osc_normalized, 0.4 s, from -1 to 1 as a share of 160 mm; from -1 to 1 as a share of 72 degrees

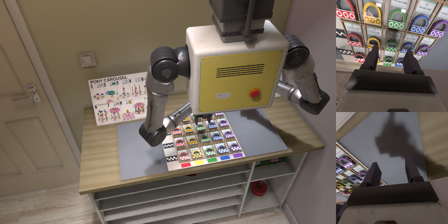R 363 -291 122, 0 0 -100, -22 -98 0, 60. L 233 36 140, 0 0 -100, 8 -100 0, 60. Base. Camera -792 287 1183, 73 -5 -68, -11 -99 -5

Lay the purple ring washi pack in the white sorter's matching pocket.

done
